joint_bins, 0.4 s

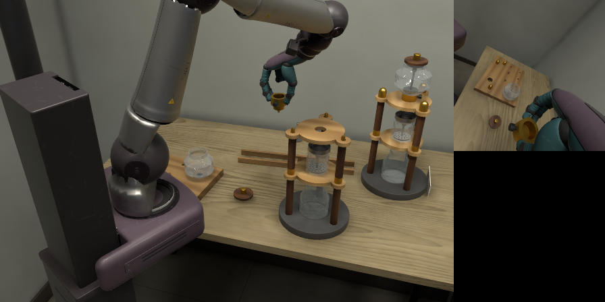R joints 39 22 30 91 25 83 -115, 458 -11 365, 1 1 -100, -15 99 1, 31, tips 15 23 124, 24 69 125, 7 70 125, -10 42 56, -22 42 51. Torso joints 671. Base. Camera -327 -701 848, 56 64 -52, 74 -68 -3

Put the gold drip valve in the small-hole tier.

127 166 120 72 111 155 123 42 128 128 128 128 128 128 128 128 128 128 128 128 128 128 128 128 128 128 128
